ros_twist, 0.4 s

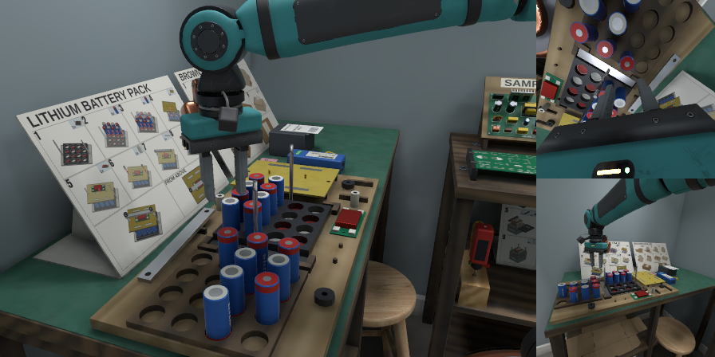R 619 205 953, 0 -1 -100, 61 79 -1, 40. Camera 289 711 1217, 42 -83 -38, -90 -45 -1

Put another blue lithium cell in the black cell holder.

twist: {linear: {x: -0.011, y: 0.016, z: -0.053}, angular: {x: 0.00, y: 0.00, z: 0.00}}
gripper: {position: 0.040}
